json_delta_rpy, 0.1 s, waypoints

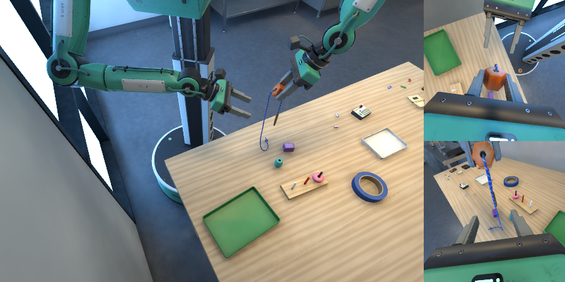R 259 311 240, -12 90 -42, 99 14 0, 65. L 246 403 318, 12 -48 -87, -98 -18 -3, 39. Camera 842 340 816, -58 -15 -80, -25 97 0

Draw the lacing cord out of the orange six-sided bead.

{"right": {"position": {"x": 0.6, "y": 0.4, "z": 0.1}, "rotation": {"roll": -0.7, "pitch": 0.5, "yaw": -0.6}}, "left": {"position": {"x": -0.3, "y": 0.8, "z": 0.5}, "rotation": {"roll": 0.3, "pitch": 0.4, "yaw": 0.7}, "grip": 0.27}}
